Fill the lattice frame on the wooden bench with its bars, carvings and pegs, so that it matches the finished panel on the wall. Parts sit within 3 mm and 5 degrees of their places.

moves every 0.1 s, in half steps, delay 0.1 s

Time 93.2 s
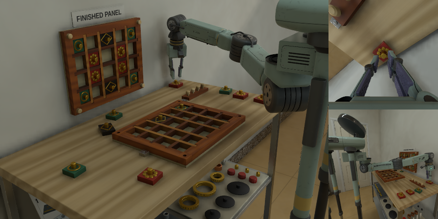C522 R510619660497599515402500479023e573573586

R498512502
R497524503502500502500
R497528503
R501526504
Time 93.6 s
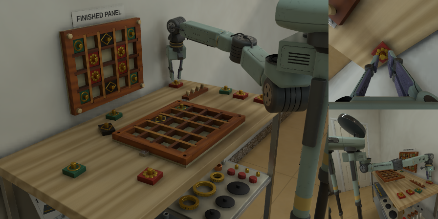C522 R510622660496599516402500479023e573575586

R500514502
hold
R500500500
hold
R500500500500500500477
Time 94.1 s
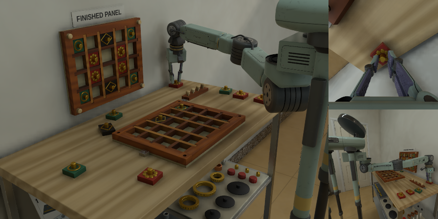C522 R510624661496599516402499479023e574576586

R500500500
hold
hold
hold
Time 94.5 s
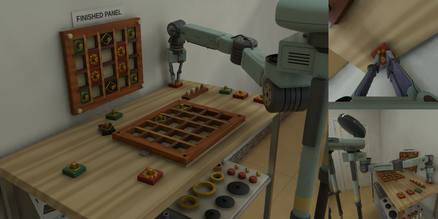C522 R510624661496599516402499479013e574576586

hold
hold
hold
hold
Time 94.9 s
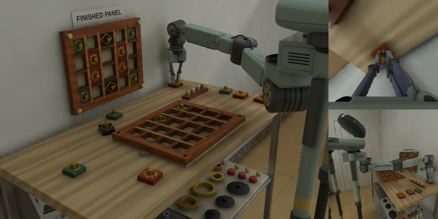C522 R510624661496599516402499479012e574576586

hold
R500488500
R500472500
R499448494
R497436485
R496448464500502500500
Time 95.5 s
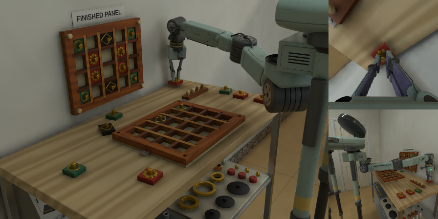C522 R510619661496599516402499479012e573574586

R492470441
R490488414
R488496397498502500500
R486500386
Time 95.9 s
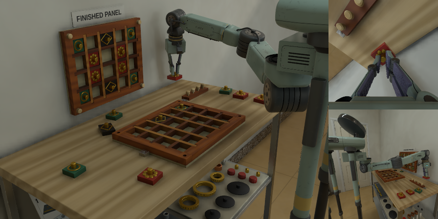C522 R508612649496599517402500479012e581569586

R485500384498502500500
R485500382498502500500e533500499
R485500382
R485502384496502499500
